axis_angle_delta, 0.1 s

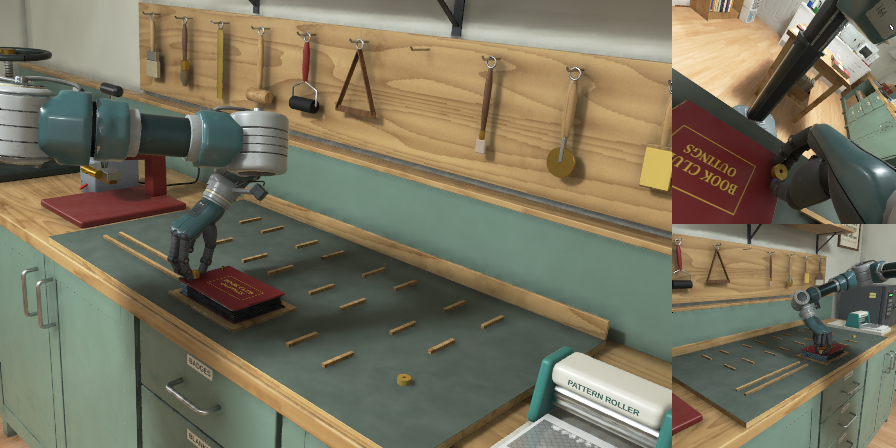R 439 -243 69, -2 0 -100, -85 52 1, 17, tips 15 32 124, 24 63 125, 7 64 125, -10 40 66, -21 40 59. Base. Camera -762 -842 612, 92 24 -31, 28 -96 6

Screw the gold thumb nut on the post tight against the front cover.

position: 0.0 -0.1 -0.1; rotation: 0.00 -0.02 -1.00 21.0; gripper: 0.1; thumb: 0.1 0.8 -0.3; index: -0.1 -0.3 -0.2; middle: -0.1 -0.7 -0.2; ring: 0.0 0.0 -0.2; little: 0.0 0.0 -0.1
base: 0.0 0.0 0.0
